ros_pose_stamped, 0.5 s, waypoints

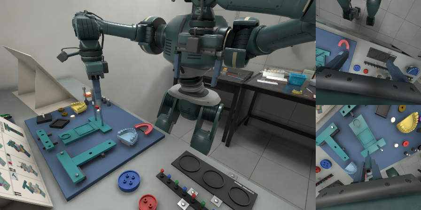R 461 -139 1015, 0 0 -100, -46 -89 0, 18. L 317 155 1105, 0 0 -100, 0 100 0, 110. Base. Camera 759 342 1249, -72 -52 -46, -60 80 3
right_pose: {position: {x: 0.4613, y: -0.1393, z: 1.0146}, orientation: {x: 0.971, y: -0.238, z: -0.002, w: 0.001}}
right_gripper: {position: 0.0180}
left_pose: {position: {x: 0.3165, y: 0.1551, z: 1.1050}, orientation: {x: 0.000, y: -1.000, z: 0.000, w: 0.000}}
left_gripper: {position: 0.1100}
base: {forward: 0.0000, left: 0.0000, turn_left: 0.000}

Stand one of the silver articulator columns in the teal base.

right_pose: {position: {x: 0.4608, y: -0.1382, z: 0.9962}, orientation: {x: 0.971, y: -0.237, z: -0.001, w: 0.002}}
right_gripper: {position: 0.0001}
base: {forward: -0.0009, left: -0.0002, turn_left: 0.000}
